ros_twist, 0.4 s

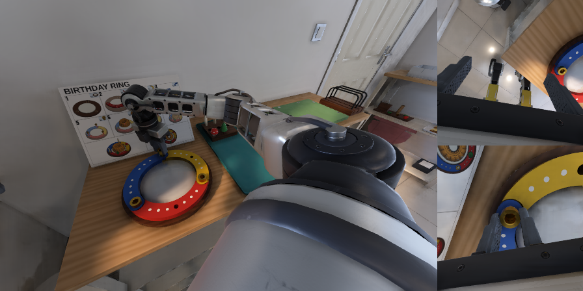R 513 -279 68, 2 -10 -99, -98 -20 0, 28. L 465 91 235, 0 0 -100, 0 -100 0, 110. Base. Head -54 40. Camera 90 -69 437, 45 -62 -64, -81 -58 0

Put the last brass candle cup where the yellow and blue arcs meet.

right_twist: {linear: {x: -0.001, y: 0.000, z: -0.023}, angular: {x: 0.00, y: 0.00, z: 0.00}}
right_gripper: {position: 0.020}
left_twist: {linear: {x: 0.000, y: 0.000, z: 0.000}, angular: {x: 0.00, y: 0.00, z: 0.00}}
left_gripper: {position: 0.110}
cmd_vel: {linear: {x: 0.000, y: 0.000}, angular: {z: 0.000}}
head: {pan: 0.00, tilt: 0.00}
